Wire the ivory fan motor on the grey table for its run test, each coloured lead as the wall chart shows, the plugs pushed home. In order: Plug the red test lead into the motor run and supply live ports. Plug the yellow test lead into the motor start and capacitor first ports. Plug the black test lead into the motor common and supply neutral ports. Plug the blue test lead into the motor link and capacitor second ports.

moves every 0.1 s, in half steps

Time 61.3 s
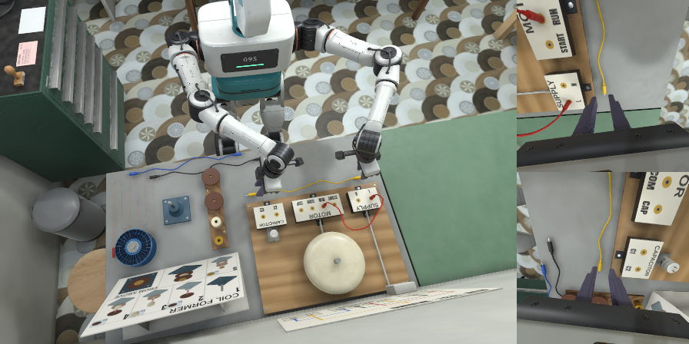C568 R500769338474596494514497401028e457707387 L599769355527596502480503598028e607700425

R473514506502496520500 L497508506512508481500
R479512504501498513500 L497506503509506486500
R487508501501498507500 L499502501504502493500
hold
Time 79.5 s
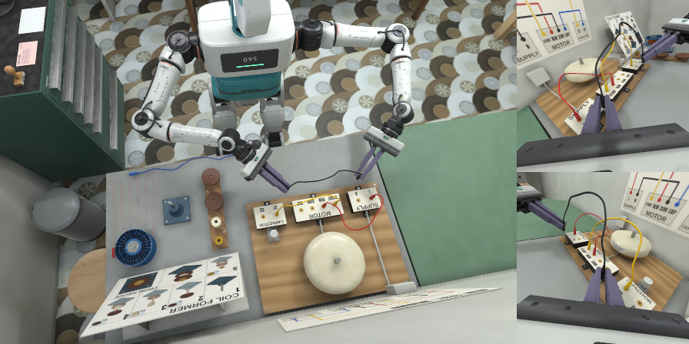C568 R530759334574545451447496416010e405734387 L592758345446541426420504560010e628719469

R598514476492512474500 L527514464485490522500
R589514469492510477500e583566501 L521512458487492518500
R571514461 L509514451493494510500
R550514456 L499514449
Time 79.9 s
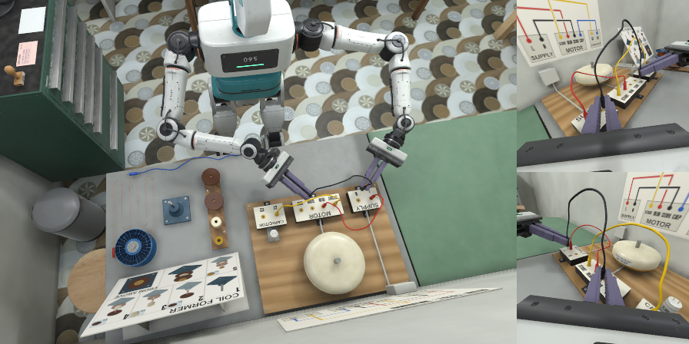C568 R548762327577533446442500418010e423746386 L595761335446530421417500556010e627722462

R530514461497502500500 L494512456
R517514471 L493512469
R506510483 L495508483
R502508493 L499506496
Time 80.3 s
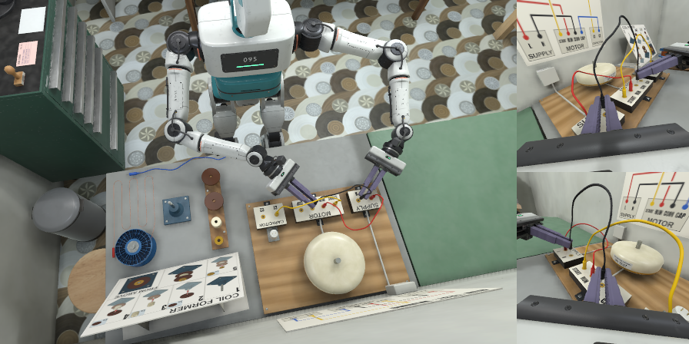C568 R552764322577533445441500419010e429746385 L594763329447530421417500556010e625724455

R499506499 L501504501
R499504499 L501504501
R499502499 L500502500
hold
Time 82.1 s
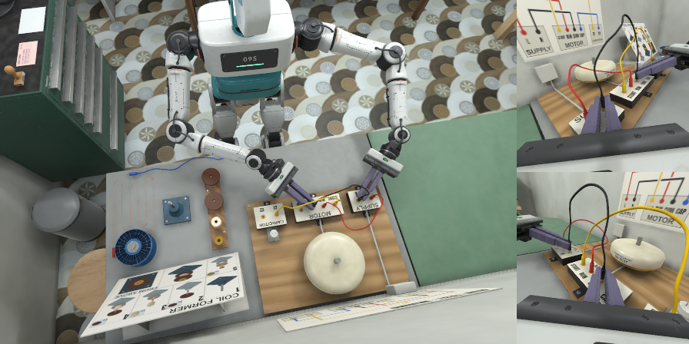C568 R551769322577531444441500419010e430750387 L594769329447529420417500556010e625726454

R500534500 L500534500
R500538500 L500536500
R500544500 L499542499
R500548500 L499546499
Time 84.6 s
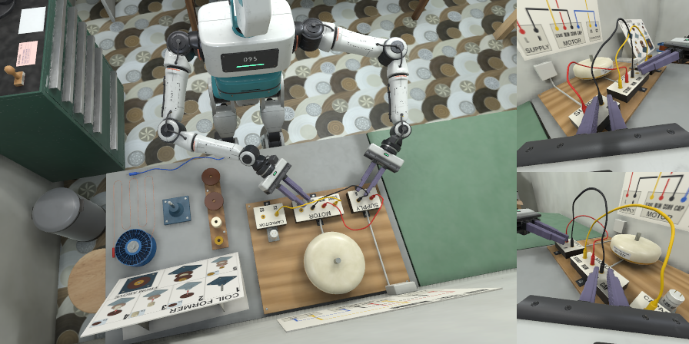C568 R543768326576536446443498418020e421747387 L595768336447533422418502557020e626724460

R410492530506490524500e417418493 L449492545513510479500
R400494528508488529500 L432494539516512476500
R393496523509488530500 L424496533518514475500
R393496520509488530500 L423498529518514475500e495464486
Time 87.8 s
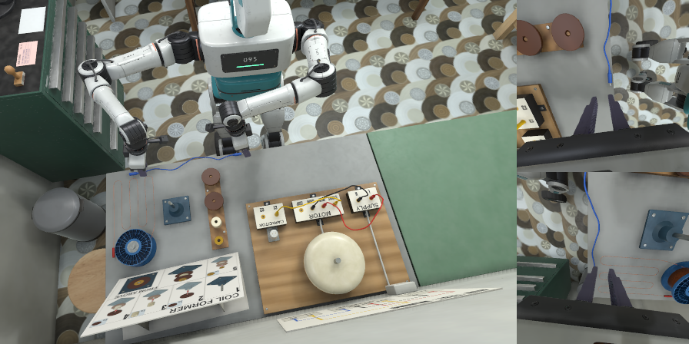C568 R392768357477597494512496401026e363712421 L489769377519598501481503598026e547694402

R427514516505494520500 L453512517507508488500
R447512511502496511500 L463510513504504493500
R467506506 L476508509
R486502502 L490504504
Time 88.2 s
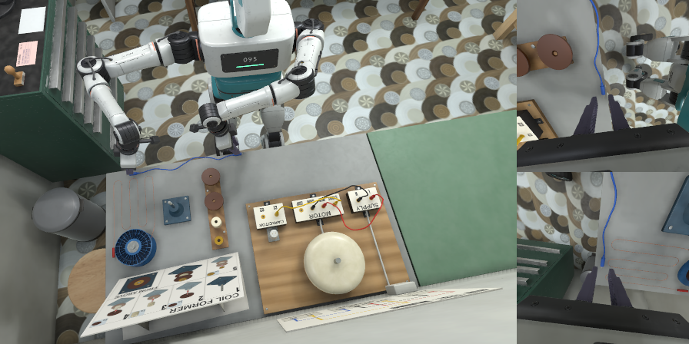C568 R379770359468595495516500401026e361714426 L480771381525597504484500599026e534697402

hold
L500500500500502500500
hold
hold
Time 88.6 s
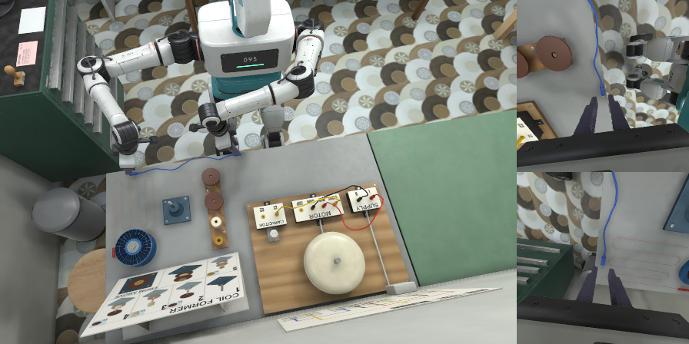C568 R379770359468594495515500401026e361714426 L480771381525597504485500599026e533697402

R500516500 L501516499
R499532501 L501532499
R499542501 L500540500
R499542501501502499500e498500504 L500540500
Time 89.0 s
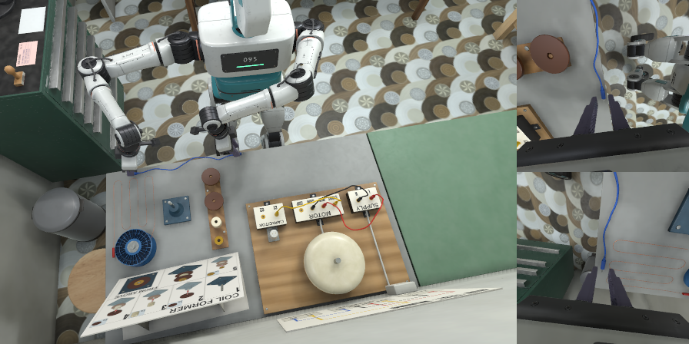C568 R379776360467594495515500401026e360716426 L480777381526597504485500599026e533700402

R500538500 L500536500
R501530499 L501528501
R500522500 L500520500
R500514500 L500514500e494500500
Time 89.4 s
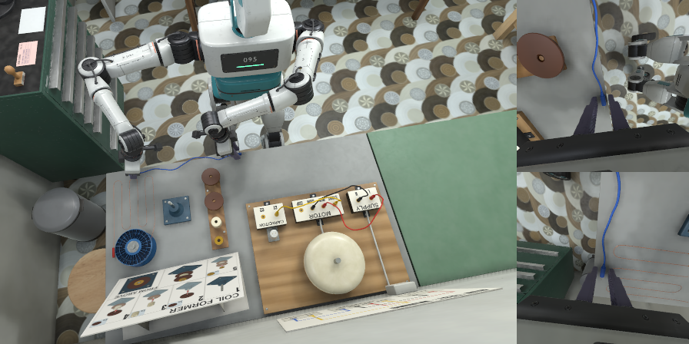C568 R379783360468595496515501401026e360716426 L480783381526597504485500599026e533703401

R500508500 L500508500
hold
hold
R500500500500500500474 L500500500500500500474
hold
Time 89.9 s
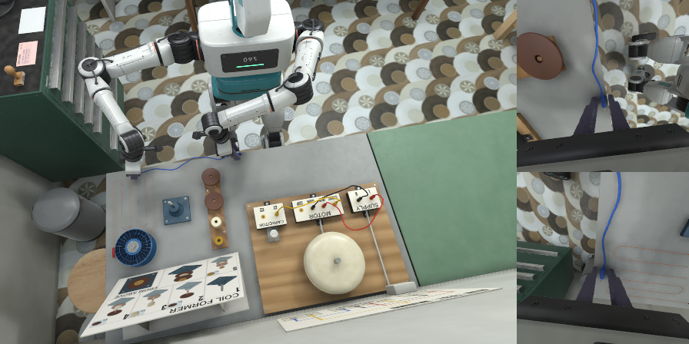C568 R378784360468595496515501401026e360716426 L480784381526597504485500599026e533703401

hold
hold
hold
hold
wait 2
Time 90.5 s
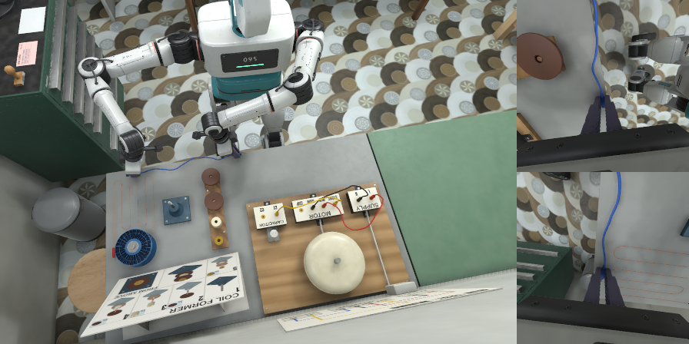C568 R378784360468595496515501401010e360716426 L480784381526597504485500599011e533703401

R500484500499500496500 L500484500497498503500
R500468500497502491500 L500468500496498507500
R503456500496506484500 L503456500491494514500
R507452502496508479500 L506452500488490519500
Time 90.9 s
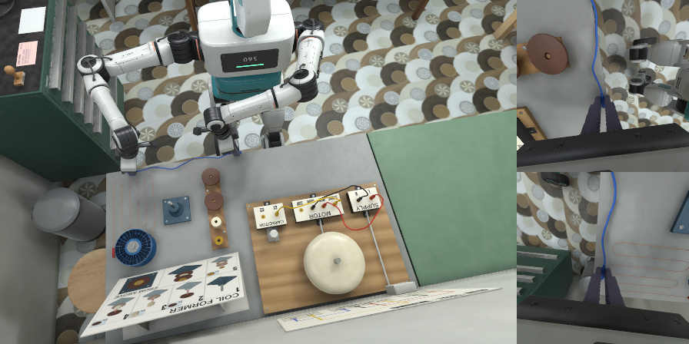C568 R379778360474596495513498401010e359716429 L480778381520598500483503598011e538698401

R517444503495510474500 L516442502486488524500
R531436504494510470500 L527436505484488526500
R547434503494510467500 L541434503483488529500
R559442499494512467500 L551440496485486528500
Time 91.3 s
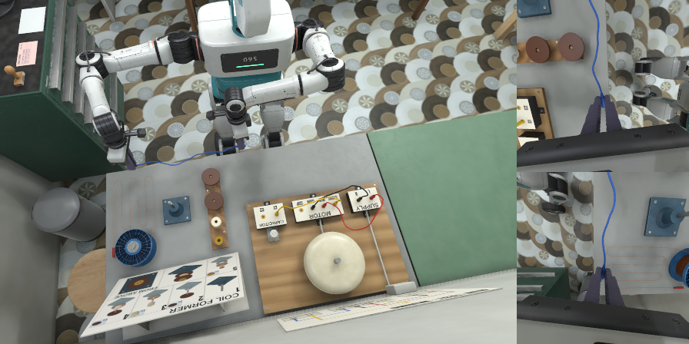C568 R385765360496600491504492400010e358715433 L486765381500599488472511595011e559689404

R574456486494512467500 L564456481485486528500
R586472472494510467500 L573472467484486526500
R595482461494510467500 L581482457483486529500
R599486457493510466500 L584488452483488529500
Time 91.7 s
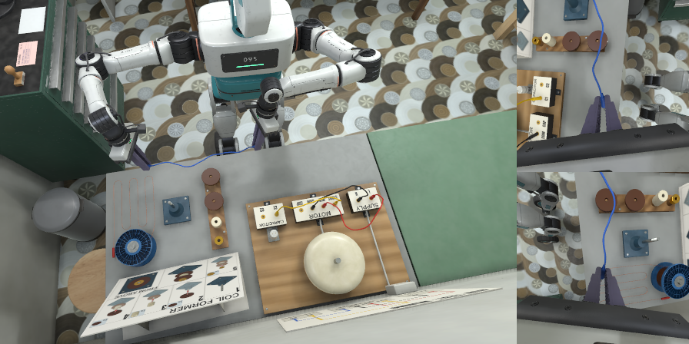C568 R404758355519597487493488401010e359713429 L502757375481595474459516590011e587690413

R601488455493510466500e512492475 L587490449484488526500
R601490455493512466500e511492479 L587488449484486526500
R599488454493512466500 L587488449482486528500
R599488457493510466500 L584488449482486528500e578544580
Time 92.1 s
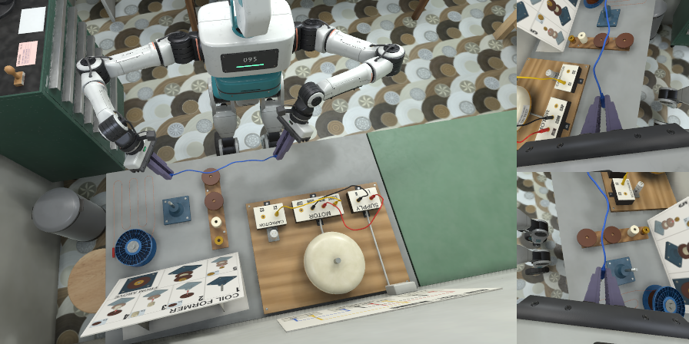C568 R426755345542589480481487403010e362712423 L521755364464584460447517583011e610701428

R599492457493510466500 L579490450482486528500
R600494458493512466500 L572494449482486528500
R605500462491512467500 L554500449482486528500
R604506468491512467500 L534506452482486528500
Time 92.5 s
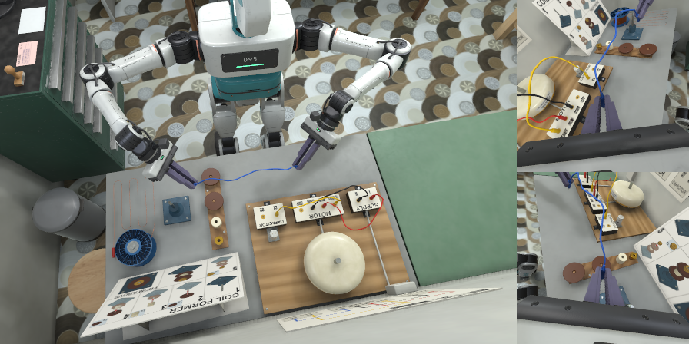C568 R449753336560575471470488405010e366714417 L536754352453569445435515575011e621710443

R604510471493510466500 L520510454481486526500
R604512474493510466500 L514512454481486526500
R606514475493512469500e525518465 L513512455482486528500
R604514477493512469500e530516461 L511512457482488528500
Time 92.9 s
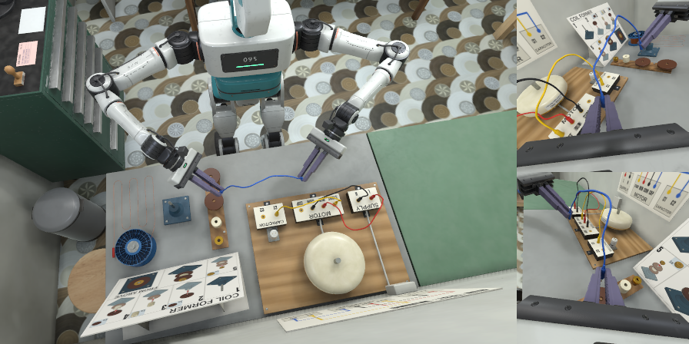C568 R472756330574557463459493409010e370718410 L540756342447550432425510565011e623717447

R603516475493510469500e535518459 L510514458482488528500e500516500
R600516475491510470500 L509514456484488526500
R593514471492510474500 L503510453485490522500
R585514467495506480500 L503512451489490518500
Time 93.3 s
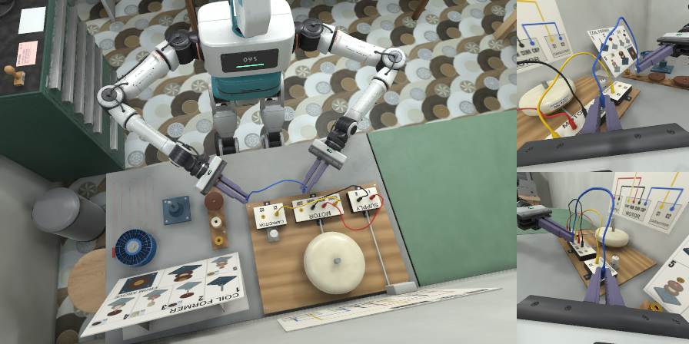C568 R494759324581537454451498413010e380721400 L541759332445531422419503558011e622726445

R566514463498504489500 L500512448494494511500
R545514458 L496512446
R528514463 L494510456
R516514474 L494510470
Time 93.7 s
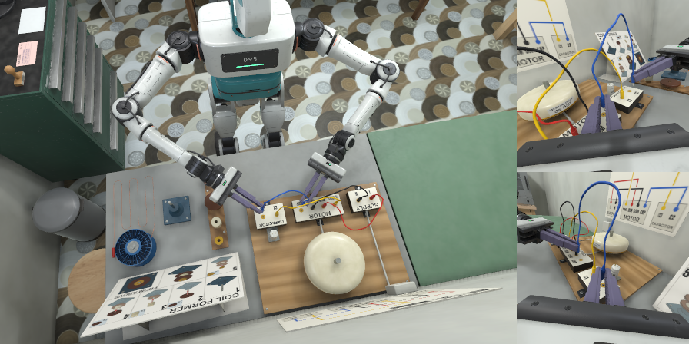C568 R505762316582533453450500413010e391726392 L540762322445526420417500556011e618730437

R509510486 L496508484
R503508497 L499508496
R500506500 L503506500
hold
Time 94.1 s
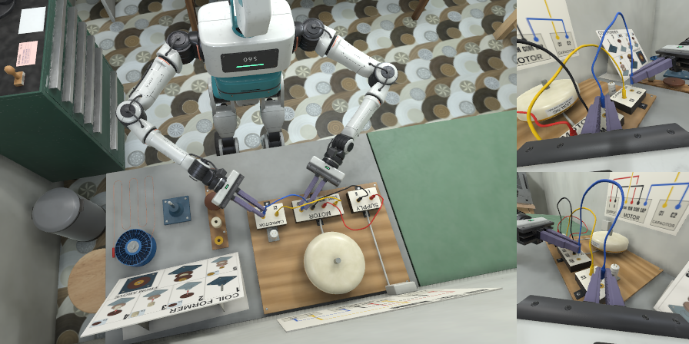C568 R506764314582533453450500413010e393728392 L540764320446526420417500556011e617732436

R500502500 L500502500
hold
hold
hold
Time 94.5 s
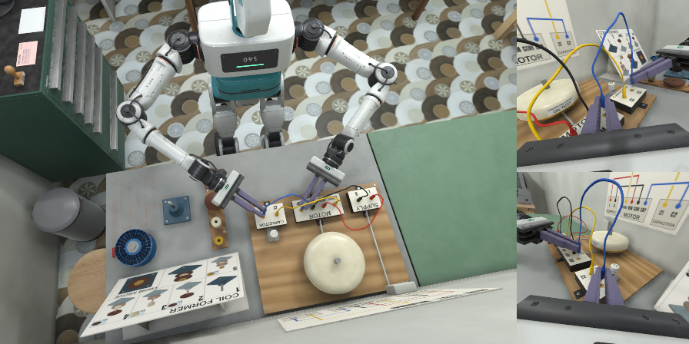C568 R506764314582533453450500413010e393729392 L540764320446526420417500556011e616732436

hold
R499504499499500499500 L501506501499500501500
R497510497497500497500 L501510501497500503500
R497514497499500496500 L503512500
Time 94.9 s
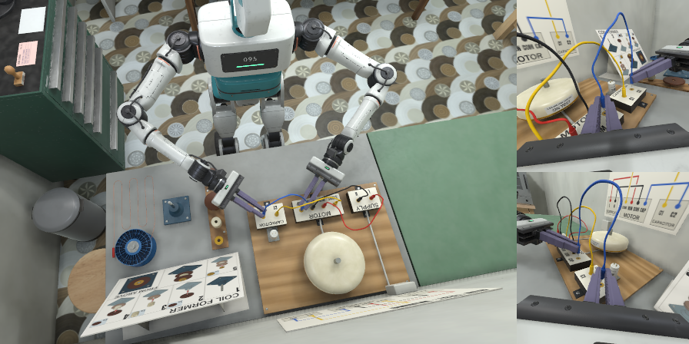C568 R506765314582532452450500413010e393731392 L540765320446525420417500556011e616734436

R499512499 L500512500499500501500
R499510499 L500510500
R500510500 L500510500
R500512500 L500512500
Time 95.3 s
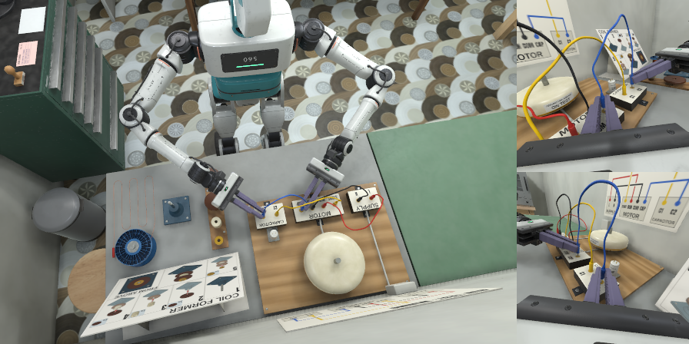C568 R506767314582531452450500413010e393735393 L540767320445524420417500556011e616736436

R500514500 L500514500
R500520500 L500520500
R500526500 L500526500
R500534500 L501534499
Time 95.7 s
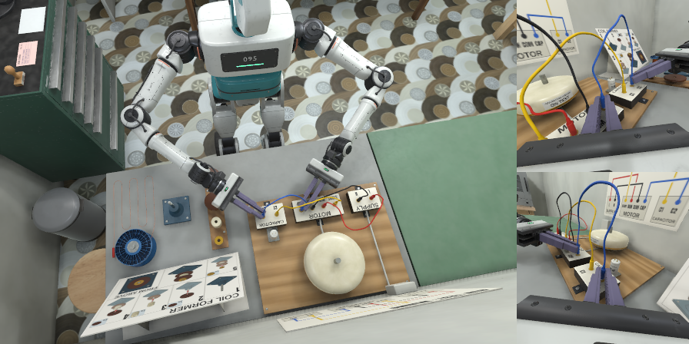C568 R506769314583529452450500414010e393738393 L540769320445522419417500556011e616739437

R500538500 L500538497
R499544499 L500544497
R501548499 L500548497
L501542499
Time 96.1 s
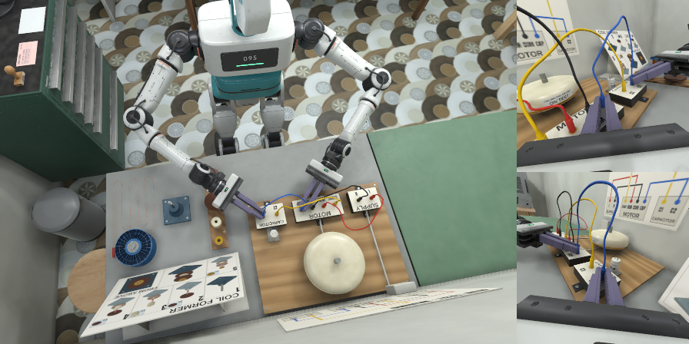C568 R506771314583527451450499414010e393742394 L540771320445520419417500556011e615741437

L500540497
R501530499 L500530497
R499518499 L500518497
R499506499 L499508499
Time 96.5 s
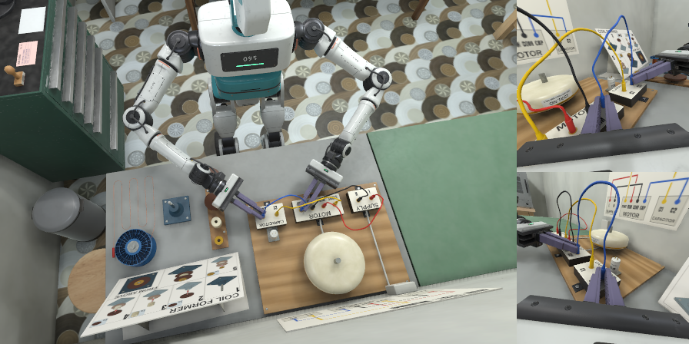C568 R506771314583528452450500414010e393741394 L540771320445521419417500556011e615740437

R499498499 L500498500
R499496499 L500496500
hold
hold
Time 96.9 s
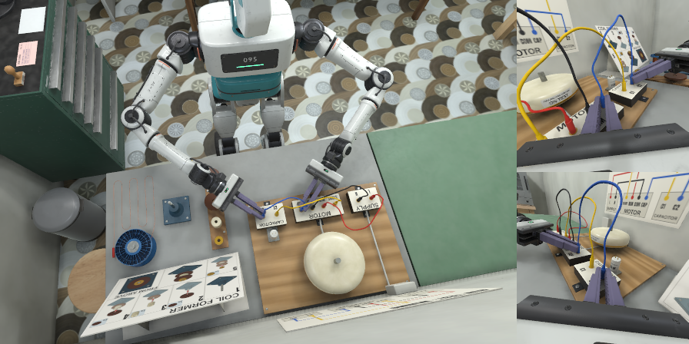C568 R506771314583531453450501413010e393738393 L540771320445524420417500556011e616738437

R499496499497500500510 L500496500500500500510
hold
L500498500
hold
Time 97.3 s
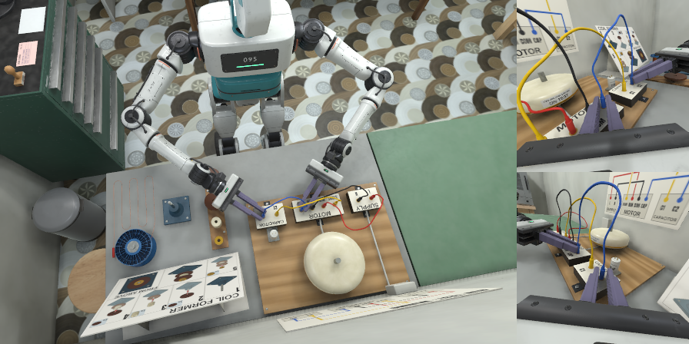C568 R506770313583530452450500413020e393738393 L540770320445524420417500556021e616738436

R500504503
hold
hold
hold
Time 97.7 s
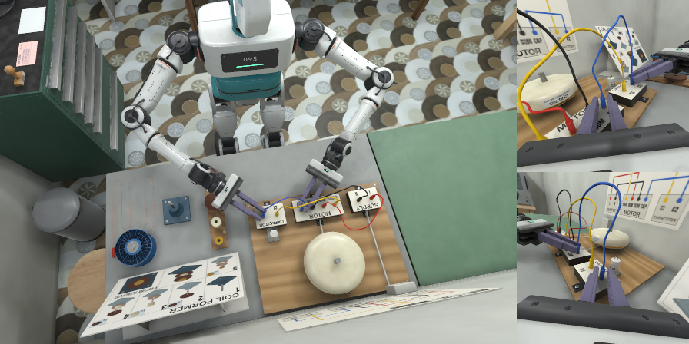C568 R506770314583530452450499413020e393738393 L540770320446524420417500556021e616738437

R483496511 L512496519
R464488523 L524488538
R453476538 L529476555
R452466548500500500540 L526466563500500500540
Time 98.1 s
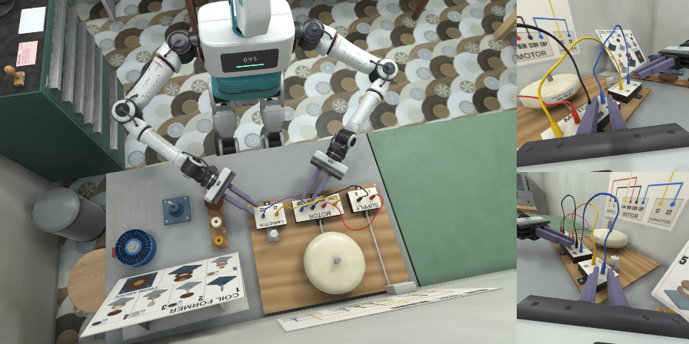C568 R498767320582530452450499414020e386734397 L545766329446524419417500556021e620736444

R454452554500500500540 L520456569500500500540
R464444558503498500540 L513448570500502500540
R473446556503498500540 L506448562500502500540
R477454549500500500540e469442532 L504454554500500500540e509480527
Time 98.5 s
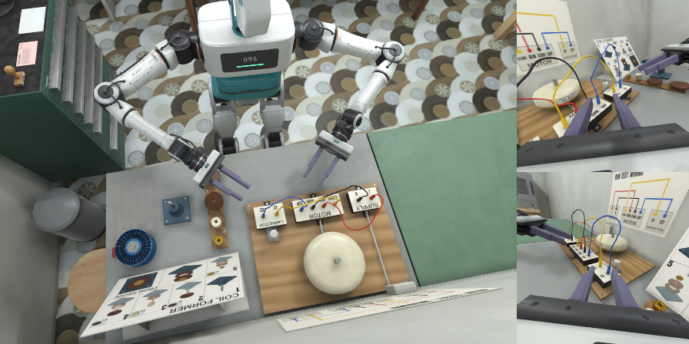C568 R489755332582530452450500413050e374722405 L548755343446524420417500556059e626729458

R483462538500500500540e478458529 L501464542501500501532e511474539
R489470529500498500520e484480524 L500472533e508474529
R495486515e493492512 L499484517
Re500500503
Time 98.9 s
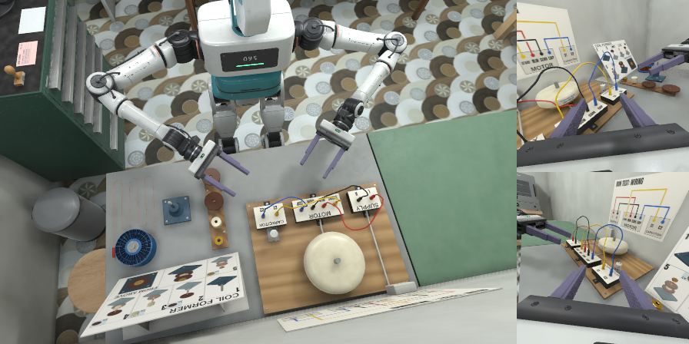C568 R487750337583530453450500413080e370716410 L549750349446524420417499556081e627725465

R503502500
hold
hold
L500500500
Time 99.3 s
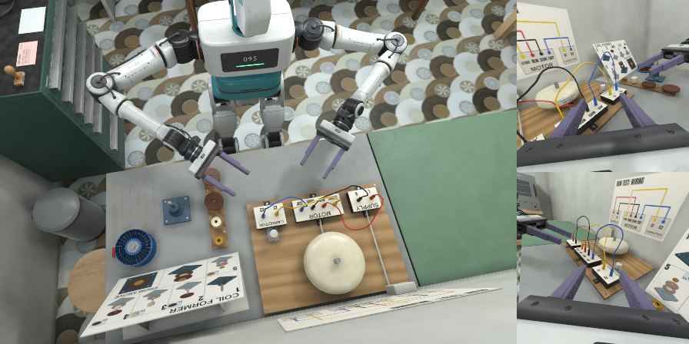C568 R487750337583530453450500413080e370716410 L549750349445524420417499556081e627725465

R500500500
hold
hold
hold
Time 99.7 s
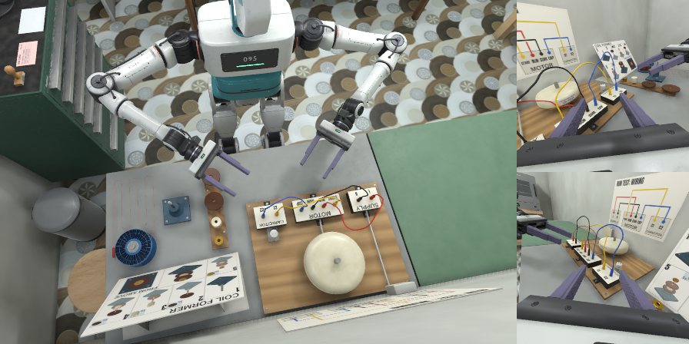C568 R487750337583530453451500413080e370716410 L549750349445524420417499556081e627725465

done
